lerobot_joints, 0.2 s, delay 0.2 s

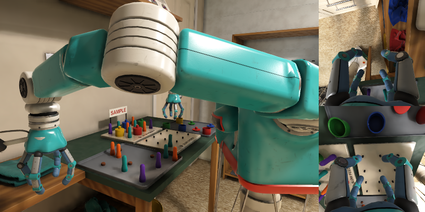R joints 80 117 -89 124 -78 72 95, 303 -499 112, 0 1 -100, -29 96 1, 63, tips 0 -39 123, 38 0 123, 0 38 123, -38 0 123. L joints 101 48 -100 71 -69 76 45, 575 244 112, 0 0 -100, 99 13 0, 60, tips 0 37 123, 37 0 123, 0 -37 123, -37 0 123. Torso joints 377. Base. Camera 289 676 363, 8 -98 -16, -100 -8 1
{"right_j1.pos": 80.4, "right_j2.pos": 116.9, "right_j3.pos": -89.2, "right_j4.pos": 123.7, "right_j5.pos": -78.1, "right_j6.pos": 72.2, "right_j7.pos": 94.6, "right_grip.pos": 50, "right_thumb_x.pos": 0.0, "right_thumb_y.pos": -38.6, "right_thumb_z.pos": 123.4, "right_index_x.pos": 38.2, "right_index_y.pos": 0.0, "right_index_z.pos": 122.9, "right_middle_x.pos": 0.0, "right_middle_y.pos": 38.2, "right_middle_z.pos": 122.9, "right_ring_x.pos": -38.2, "right_ring_y.pos": 0.0, "right_ring_z.pos": 122.9, "left_j1.pos": 100.6, "left_j2.pos": 48.4, "left_j3.pos": -100.0, "left_j4.pos": 70.7, "left_j5.pos": -68.5, "left_j6.pos": 75.8, "left_j7.pos": 45.1, "left_grip.pos": 47, "left_thumb_x.pos": 0.0, "left_thumb_y.pos": 36.6, "left_thumb_z.pos": 123.2, "left_index_x.pos": 36.6, "left_index_y.pos": 0.0, "left_index_z.pos": 122.9, "left_middle_x.pos": 0.0, "left_middle_y.pos": -36.6, "left_middle_z.pos": 123.1, "left_ring_x.pos": -36.7, "left_ring_y.pos": 0.0, "left_ring_z.pos": 123.2, "t1.pos": 376.6, "forward.pos": 0.0, "left.pos": 0.0, "turn_left.pos": 0.0}

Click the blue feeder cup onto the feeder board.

{"right_j1.pos": 78.9, "right_j2.pos": 123.9, "right_j3.pos": -100.7, "right_j4.pos": 120.0, "right_j5.pos": -80.4, "right_j6.pos": 63.6, "right_j7.pos": 77.1, "right_grip.pos": 50, "right_thumb_x.pos": 0.0, "right_thumb_y.pos": -38.8, "right_thumb_z.pos": 123.4, "right_index_x.pos": 39.2, "right_index_y.pos": 0.0, "right_index_z.pos": 123.6, "right_middle_x.pos": 0.0, "right_middle_y.pos": 38.2, "right_middle_z.pos": 123.6, "right_ring_x.pos": -38.2, "right_ring_y.pos": 0.0, "right_ring_z.pos": 123.6, "left_j1.pos": 100.5, "left_j2.pos": 48.3, "left_j3.pos": -100.0, "left_j4.pos": 70.6, "left_j5.pos": -68.6, "left_j6.pos": 75.8, "left_j7.pos": 45.1, "left_grip.pos": 48, "left_thumb_x.pos": 0.0, "left_thumb_y.pos": 37.3, "left_thumb_z.pos": 123.3, "left_index_x.pos": 37.3, "left_index_y.pos": 0.0, "left_index_z.pos": 123.2, "left_middle_x.pos": 0.0, "left_middle_y.pos": -36.7, "left_middle_z.pos": 123.0, "left_ring_x.pos": -36.7, "left_ring_y.pos": 0.0, "left_ring_z.pos": 123.1, "t1.pos": 376.9, "forward.pos": 0.0, "left.pos": 0.0, "turn_left.pos": 0.0}
